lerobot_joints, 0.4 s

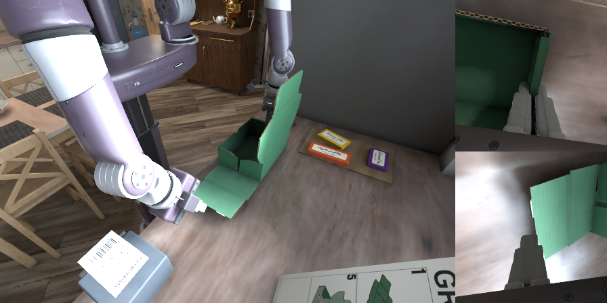R joints 22 42 39 84 59 35 -78, 437 -226 74, 13 48 -87, -5 88 47, 0. L joints 2 52 15 99 21 16 -22, 444 180 63, -1 -10 -100, 0 100 -10, 9. Torso joints 953. Base. Camera 652 -429 497, -41 63 -66, 85 53 -2
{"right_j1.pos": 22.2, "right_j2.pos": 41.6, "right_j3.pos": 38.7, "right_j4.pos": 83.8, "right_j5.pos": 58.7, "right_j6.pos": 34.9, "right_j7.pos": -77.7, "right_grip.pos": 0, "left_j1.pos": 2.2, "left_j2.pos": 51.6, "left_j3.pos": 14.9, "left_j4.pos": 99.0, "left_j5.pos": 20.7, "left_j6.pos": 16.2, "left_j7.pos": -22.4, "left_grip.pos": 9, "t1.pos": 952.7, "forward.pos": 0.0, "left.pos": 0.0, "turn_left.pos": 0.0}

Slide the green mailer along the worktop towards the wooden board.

{"right_j1.pos": 22.6, "right_j2.pos": 45.8, "right_j3.pos": 39.3, "right_j4.pos": 80.1, "right_j5.pos": 59.4, "right_j6.pos": 34.0, "right_j7.pos": -79.2, "right_grip.pos": 0, "left_j1.pos": 2.2, "left_j2.pos": 51.7, "left_j3.pos": 15.0, "left_j4.pos": 98.8, "left_j5.pos": 21.4, "left_j6.pos": 16.4, "left_j7.pos": -23.1, "left_grip.pos": 0, "t1.pos": 952.6, "forward.pos": 0.0, "left.pos": 0.0, "turn_left.pos": 0.0}
